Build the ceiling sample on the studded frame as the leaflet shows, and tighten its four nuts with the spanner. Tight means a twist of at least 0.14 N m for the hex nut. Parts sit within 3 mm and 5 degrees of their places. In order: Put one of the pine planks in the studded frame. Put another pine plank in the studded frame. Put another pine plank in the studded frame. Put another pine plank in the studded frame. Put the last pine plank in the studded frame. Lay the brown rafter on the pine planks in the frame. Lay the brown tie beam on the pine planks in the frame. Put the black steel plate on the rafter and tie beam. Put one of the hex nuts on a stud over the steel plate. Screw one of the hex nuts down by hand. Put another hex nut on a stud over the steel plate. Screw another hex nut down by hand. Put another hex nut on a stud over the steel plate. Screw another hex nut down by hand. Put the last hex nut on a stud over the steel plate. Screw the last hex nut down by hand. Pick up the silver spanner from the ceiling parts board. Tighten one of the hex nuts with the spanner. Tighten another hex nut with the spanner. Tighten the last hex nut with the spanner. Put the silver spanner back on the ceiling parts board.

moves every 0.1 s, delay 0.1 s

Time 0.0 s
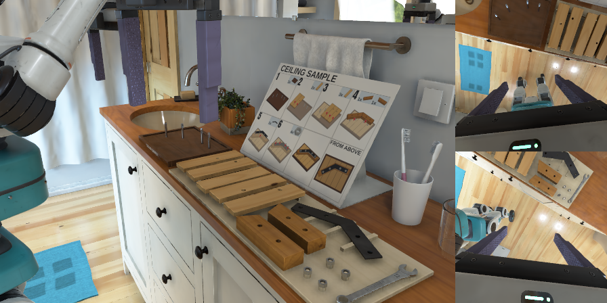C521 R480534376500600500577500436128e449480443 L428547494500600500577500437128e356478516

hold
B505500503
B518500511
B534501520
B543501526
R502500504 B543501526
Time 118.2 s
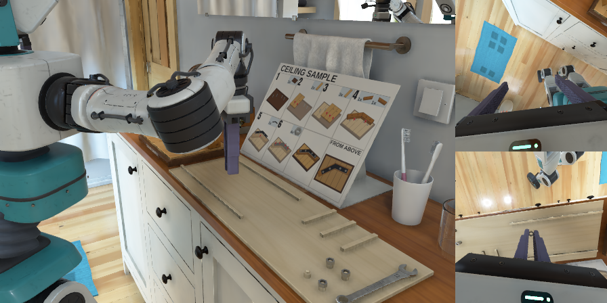C521 R498588452501600499471501596013e492537382 L337557544500600500591500458128e268516529

R478501546501485501500
R477501547501484500500
R477500547501484500500
R477500547500485500500e521517565 Le500500500
R477500547500485501500
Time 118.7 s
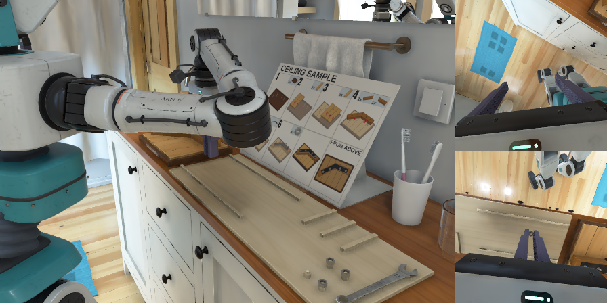C521 R486588478500600500444500583013e509547415 L337557544500600500591500458128e268516529

R478499547501484500500
R477500546501484500500e502498555
R476501546501485500500e498486550
R477500547501485500500e494481547 Le500501500
R478500547501484501500e490479545
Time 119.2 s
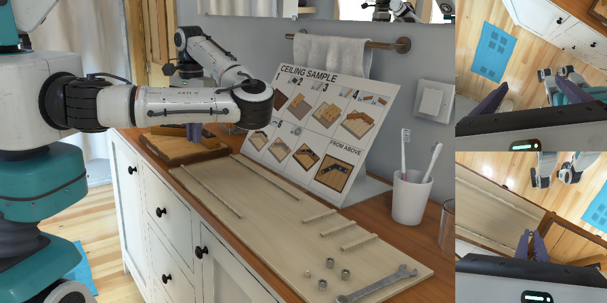C521 R473588504500600499422501562013e510544447 L337557544500600500591500458128e268516529

R478500547501484501500e487484544
R477500547501484500500e483487545
R477500547501484500500e481489542
R478499547501485501500e478490540
R478500547501485501500
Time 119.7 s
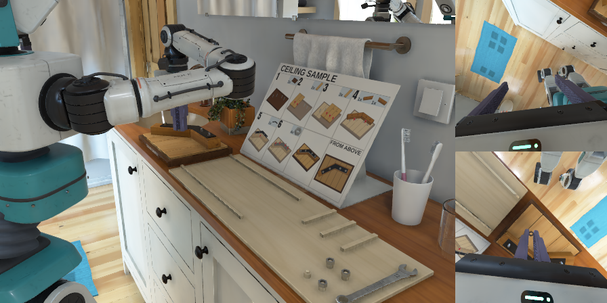C521 R460588530500600499407501536013e499537472 L337557544500600500591500458128e268516529

R478501547502484500500
R478501546502484500500
R479500543501486500500
R482501539501487501500
R488507527502491501500
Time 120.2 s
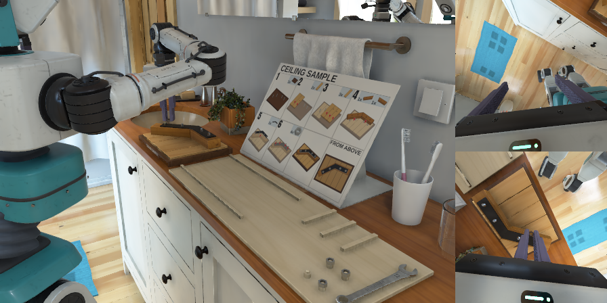C521 R448588555500600499400500508013e482536492 L337557544500600500591500458128e268516529

R494512514502496500500
R499508506501498500500
hold
hold
hold
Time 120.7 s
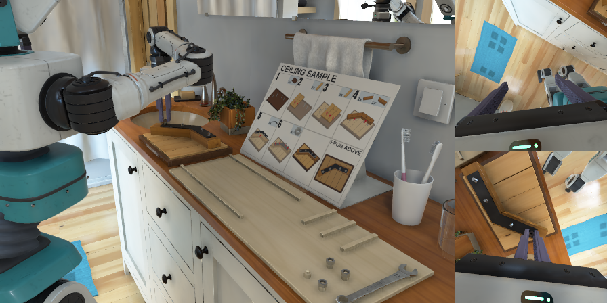C521 R446591561500600500400500501013e479537495 L337557544500600500591500458128e268516529

R500501500
R500503500
R500503500
R500503500
R500503500
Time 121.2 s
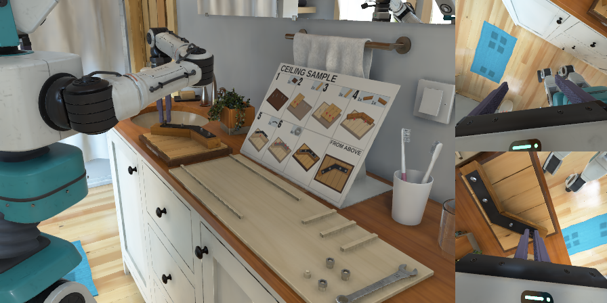C521 R446592561500600500400500501013e479538494 L337557544500600500591500458128e268516529

R500504500
hold
hold
R500501499
hold
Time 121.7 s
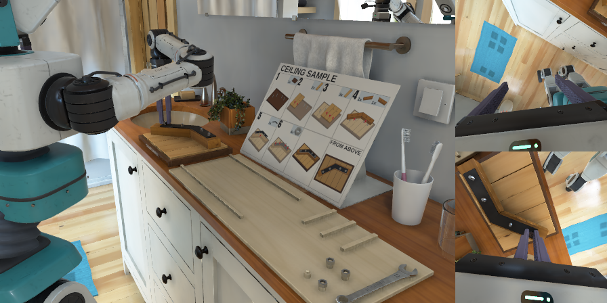C521 R446593561500600500400500501013e479538494 L337557544500600500591500458128e268516529

hold
R500501499500523500496e501498499
R500501499500546500508
R500501499500553500500
R500501499499553500500e500499499
R500501499499553500500
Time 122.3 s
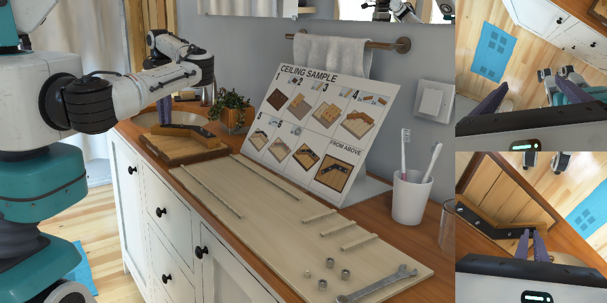C521 R446593561500600501421500562013e480538494 L337557544500600500591500458128e268516529

R500501499500553500500
R500501499500553500500e500498500
R500501499500553501500
R500501499500554500500
R500501499499554500500e499497500
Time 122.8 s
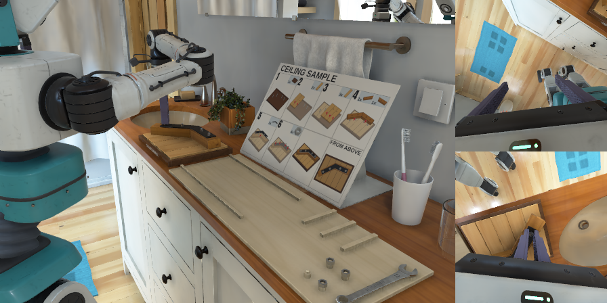C521 R446593561500600501511499599013e480537494 L337557544500600500591500458128e268516529

R500501499499553500500
R500501499500553500500
R500500500500553500500
R500500500500553501500e499496501
R500500500500554501500
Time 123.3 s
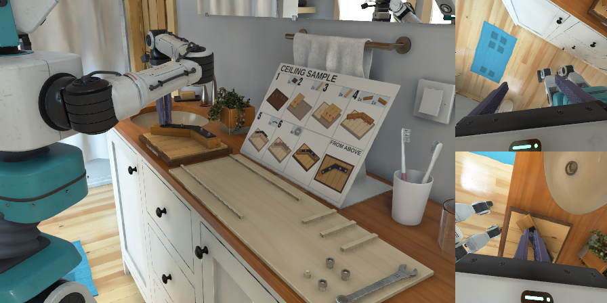C521 R446593561500600500590500543013e479536494 L337557544500600500591500458128e268516529

R500500500500554500500
R500500500500553500500
R500500500500553500500e500496499
R500500500500553500500
R500500500500553500500
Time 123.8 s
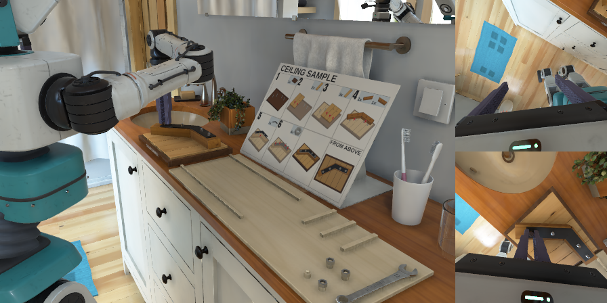C521 R446593561500600500583500445013e479535494 L337557544500600500591500458128e268516529

R501500500500553500500
R501500500500553500500e500498500
R501500500500554500500
R501500499500554500500e500496500
R501500499500553500500
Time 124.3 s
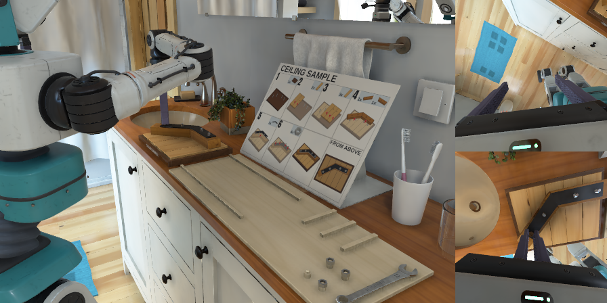C521 R446593561500600500496500400013e479534494 L337557544500600500591500458128e268516529

R501500499500550500510
R501500499500531500506
hold
R500500499500501500500
R499500500500497500500
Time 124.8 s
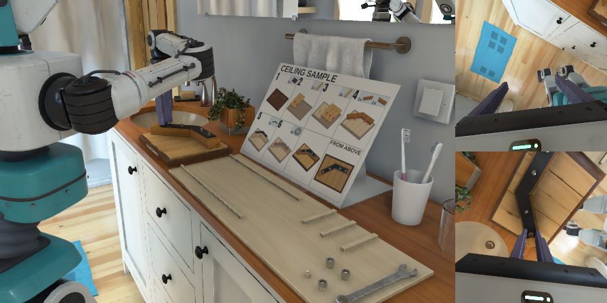C521 R446594560500600500442500418023e480534494 L337557544500600500591500458128e268516529

R499500500500479500500
R500500500500460500500e499499501
R500500500500452500500
R500499501500450500500
R500500500500450500500
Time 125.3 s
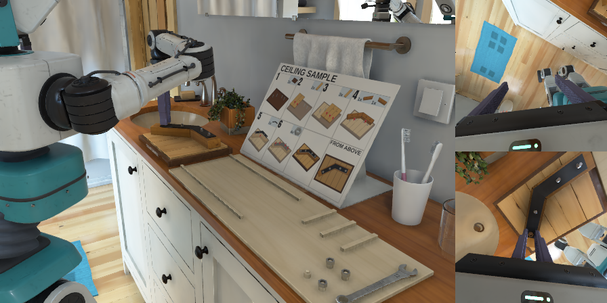C521 R446593560500600500498500400019e480535494 L337557544500600500591500458128e268516529

R500500500500450500500e500500500
R500500500500450500500
R500500500500451500500
R500501500500451500500
R500500500500450500500e499499501
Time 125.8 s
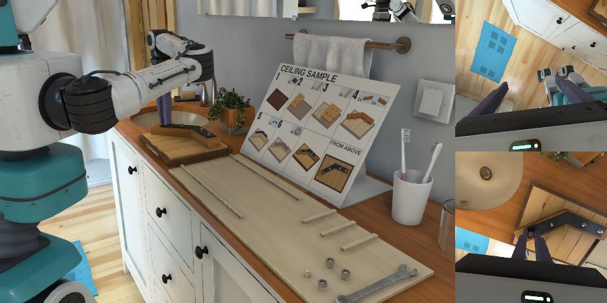C521 R446593561500600500580500440019e480536494 L337557544500600500591500458128e268516529

R500500500500450499500
R500500500500450499500
R500501500500450500500
R500500500500451500500e500500500
R500499500500451500500
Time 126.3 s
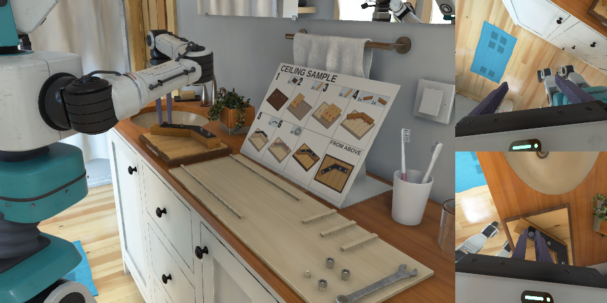C521 R446594561500600500595500531019e479536494 L337557544500600500591500458128e268516529

R500499500500450500500
R500501500500450500500
R500501500500450500500e500499500
R500500500500451500500
R500499500500451500500
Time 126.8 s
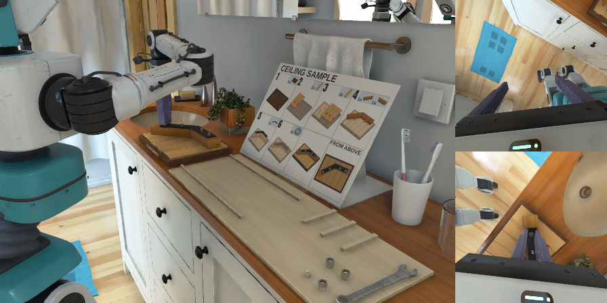C521 R446594561500600500529500596019e479537494 L337557544500600500591500458128e268516529

R500500500500450500500
R500500500500454500500e500500500
R500500500500472500500
R500500500500490500500
hold
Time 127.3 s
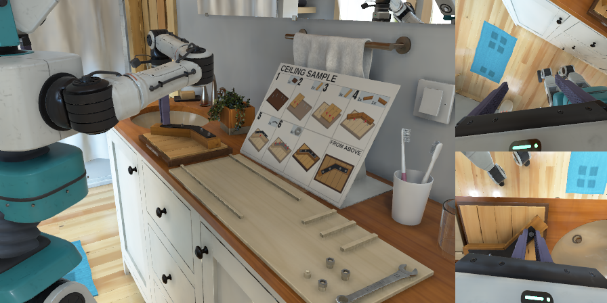C521 R446593561500600500459500591019e479537494 L337557544500600500591500458128e268516529

R500500500500500500497
R500500500500500500496
hold
hold
R500500500500501500497
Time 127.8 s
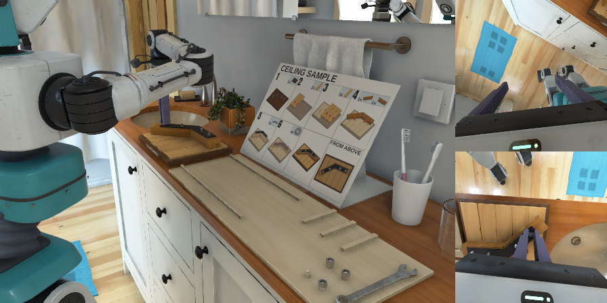C521 R446594561500600500458500591015e479537494 L337557544500600500591500458128e268516529

hold
R500500500500500500500
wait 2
R500500500500521500500
R500500499500542500500
R500500499500549500500e501498499
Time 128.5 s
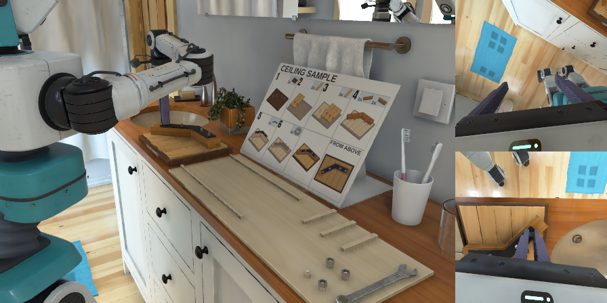C521 R446594561500600500479500598013e479538494 L337557544500600500591500458128e268516529

R500500499500550500500
R500500499500550500500
R500500499500549500500e500498500
R500500499499549500500
R500500499499550500500
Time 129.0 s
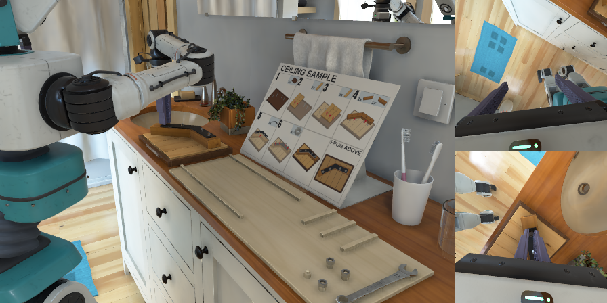C521 R446594561500600501567499574013e480537494 L337557544500600500591500458128e268516529

R500500499500550500500e500498500
R500500499500550500500
R500500499499550500500e498496501
R500500499499550500500
R500500499500549500500
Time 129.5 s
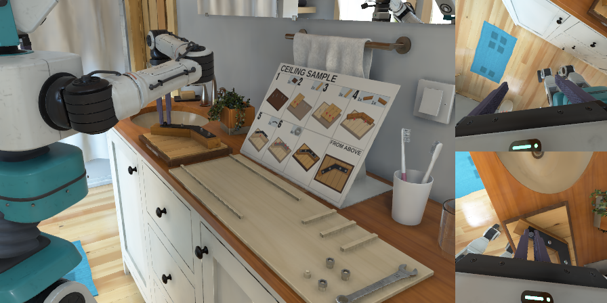C521 R446594561500600500599500487013e479536494 L337557544500600500591500458128e268516529

R500500499500549500500
R500500499500550500500e501497498
R500500499500550500500
R500500499500550500500
R500500499500550501500e501497499
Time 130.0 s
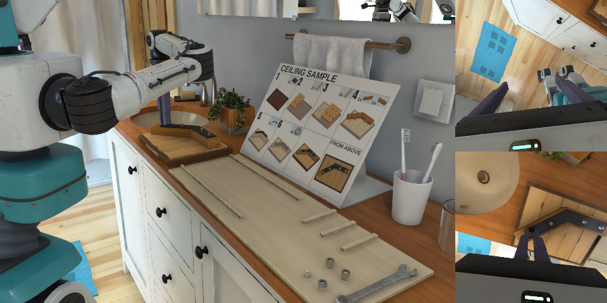C521 R446594561500600500547500412013e479535494 L337557544500600500591500458128e268516529

R500500499500549501500
R500500499500549500500
R500500499499550500500
R500500499499546500506e499497500
R500500499500529500500
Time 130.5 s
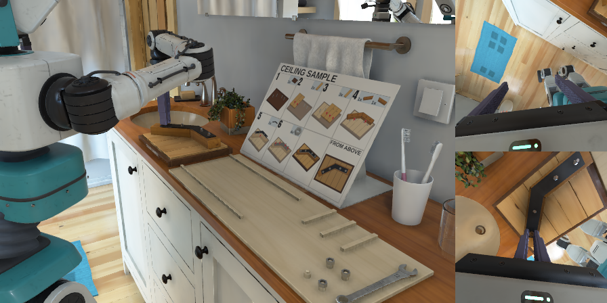C521 R446594561500600500457500410013e479534494 L337557545500600500591500458128e268516529

hold
hold
hold
hold
R500500501500496500500
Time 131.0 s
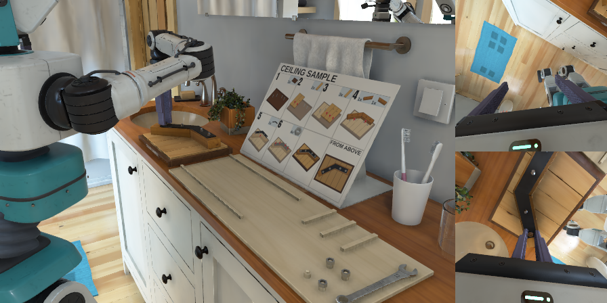C521 R446594560500600500442500418019e480533493 L337557544500600500591500458128e268516529

R500500501500478500500
R500500500500458500500
R500500500500449500500e500501500
R500500500500447500500
R500500500500447500500
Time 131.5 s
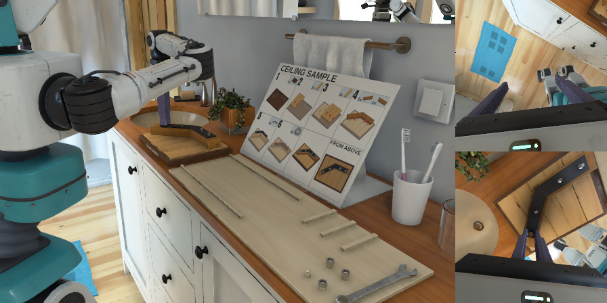C521 R446594561500600500502500400019e480535494 L337557544500600500591500458128e268516529

R500500500500448500500
R501500500500448500500e500499500
R500500500500447500500
R500500500500447500500
R500500500500448500500
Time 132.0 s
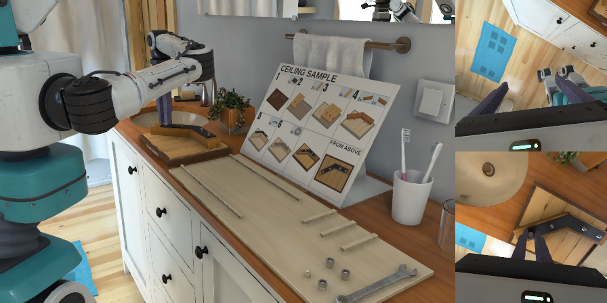C521 R446594561500600500586500448019e480536494 L337557544500600500591500458128e268516529

R500500500500448499500e499500501
R500500500500447499500
R500500500500447500500
R500500500500448500500e500500500
R500500500500448500500
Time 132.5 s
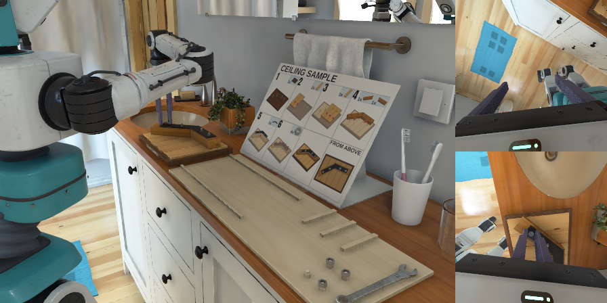C521 R446594560500600500590500545019e480537494 L337557544500600500591500458128e268516529

R500500500500447500500
R500500500500447500500
R500500500500448500500e500499500
R500500500500448500500
R500500500500447500500
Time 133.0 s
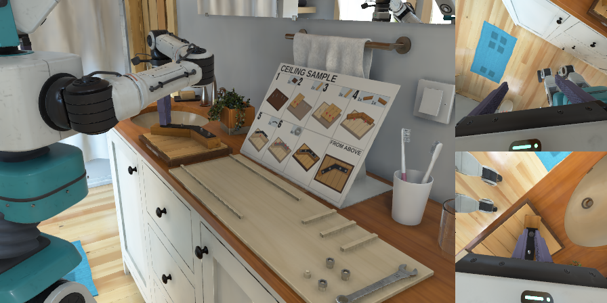C521 R446594561500600500511500599019e480537494 L337557544500600500591500458128e268516529

R500501500500447500500
R500500500500448500500e499499501
R500500500500448500500
R500499501501447500500
R500500500501447500500
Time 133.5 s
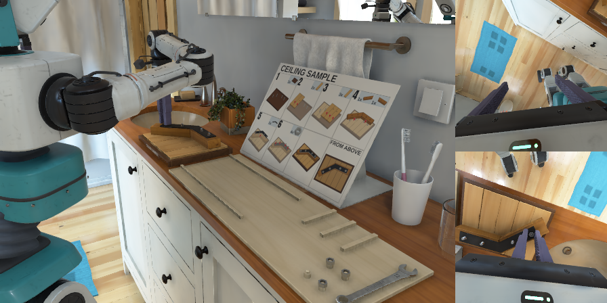C521 R446594561500600500421500562019e479538494 L337557544500600500591500458128e268516529

R500500500500451500500e500498500
R500500500500470500500
R500500500500490500500
hold
R500500500500500500497
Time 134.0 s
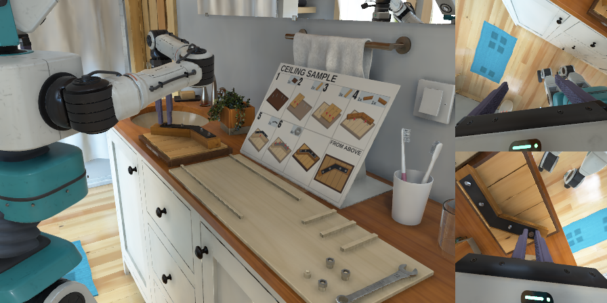C521 R446594561500600500400500509019e480538494 L337557544500600500591500458128e268516529

R500500500500500500496
hold
hold
hold
R500500500500500500497
hold
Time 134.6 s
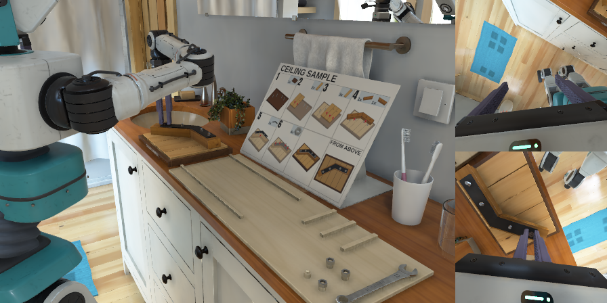C521 R446594561500600500400500509013e480538494 L337557544500600500591500458128e268516529

R500500500500500500497
hold
hold
R500500500500500500496
R500500500500500500508
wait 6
R500500500500523500500
R500500500500545500500
R500500500500552500500
R500500500500552500500e499497501
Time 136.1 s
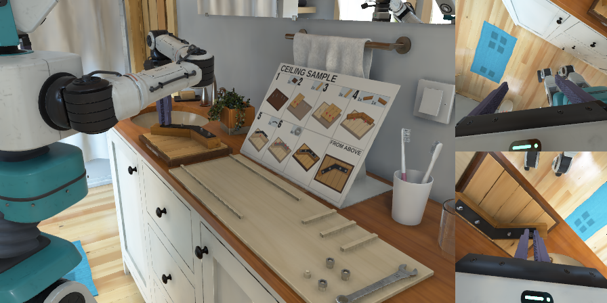C521 R446594561500600500419500559013e480538494 L337557544500600500591500458128e268516529

R501500500500552500500
R501500500500553500500
R501500500500553500500e500497500
R501500500500553500500
R501500500500553499500
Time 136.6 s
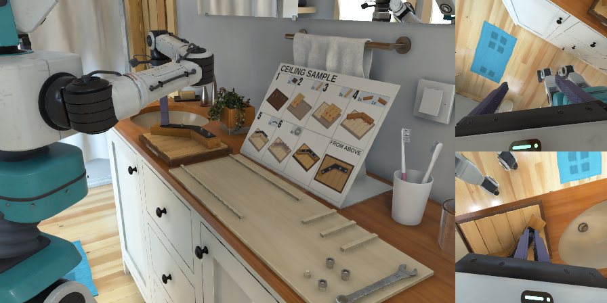C521 R446594561500600500507500600013e480537494 L337557544500600500591500458128e268516529

R501500499499552499500
R501500499500552500500e500497500
R501500499500553500500
R501500499500553500500
R501500499499552500500e499497500
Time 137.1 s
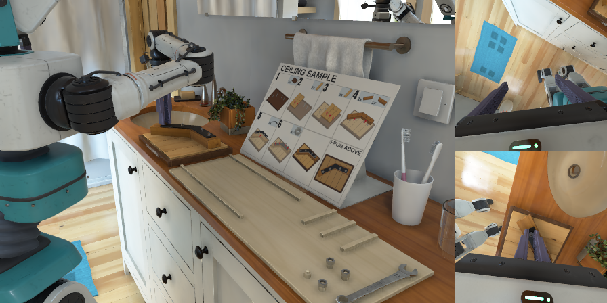C521 R446594561500600501588499548013e480537494 L337557544500600500591500458128e268516529

R500500499499552500500
R500500499500553500500
R500500499500553500500
R500500499500552500500e499497501
R500500499499552500500
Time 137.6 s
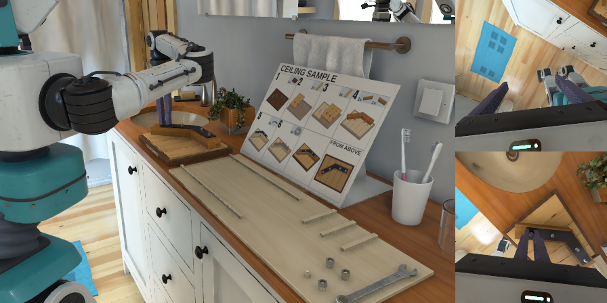C521 R446594561500600500587500451013e479536494 L337557544500600500591500458128e268516529

R500500499500553501500
R500500499500553500500e501496498
R500500499500552500500
R500500499500552500500
R499500499500553500500
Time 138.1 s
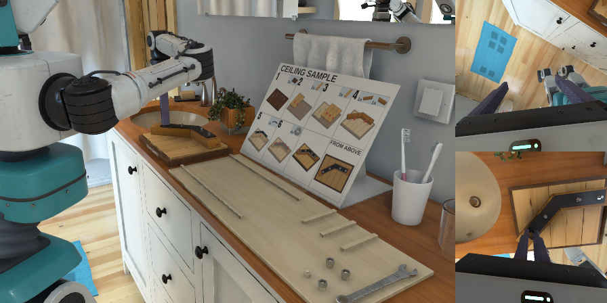C521 R446594561500600500506500400013e479535494 L337557544500600500591500458128e268516529

R499500499500553500500e500497499
R499500500500549500510
R500500500500530500506
hold
hold
